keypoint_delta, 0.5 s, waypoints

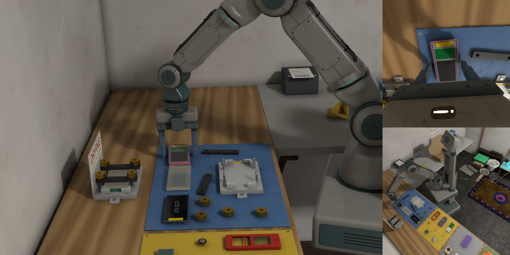R -65 657 1435, 0 100 0, 100 0 4, 74. Camera 1484, -2 38 92, 100 5 0

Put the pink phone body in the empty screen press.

R501502499525501501473501500
